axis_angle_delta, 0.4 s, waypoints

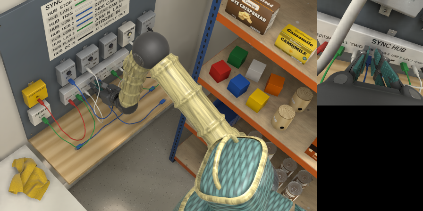R 861 -307 175, 90 -10 -43, -10 -100 2, 16. Base. Camera 41 466 1696, 30 -48 -82, -76 -65 11

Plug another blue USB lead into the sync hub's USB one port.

position: 0.8 0.0 0.0; rotation: 0.36 0.85 -0.38 0.1; gripper: 0.0
